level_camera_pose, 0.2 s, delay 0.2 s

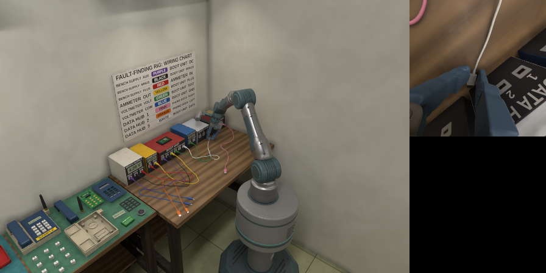R 13 1068 1793, -32 95 2, -95 -32 7, 17. Base. Camera 1087, -1 51 86, 100 1 0
R503767698468595502405468507017 B500500500

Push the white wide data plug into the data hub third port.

R503769698
